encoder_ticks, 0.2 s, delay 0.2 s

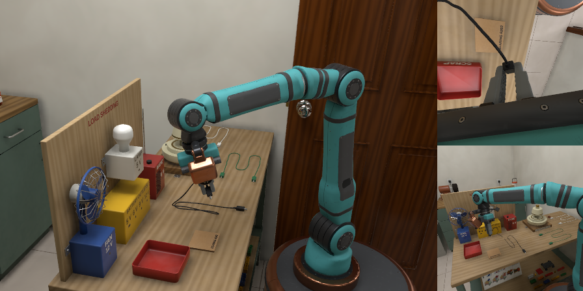R joints -41 2 95 10 95 -70, 466 407 191, -28 -2 -96, -89 -36 26, 15. Camera 241 1446 792, 17 -90 -40, -98 -20 3
1577,2075,3128,2158,3133,1251,15

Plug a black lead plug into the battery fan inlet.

1516,2134,3044,2034,3005,1759,0
